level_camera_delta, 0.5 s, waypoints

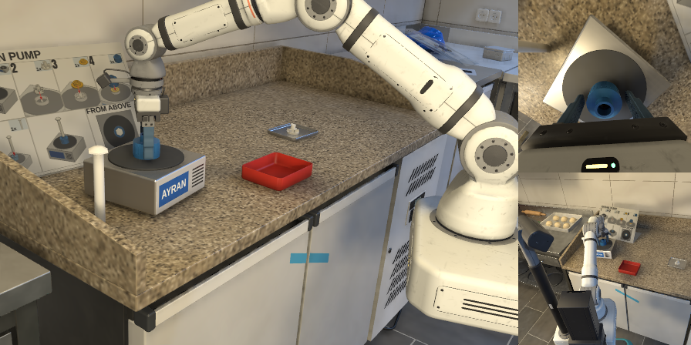R -212 425 1193, 1 100 0, -25 0 97, 76. Camera 535, 3 36 93, 100 -7 0

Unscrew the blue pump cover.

R499502499500500500471
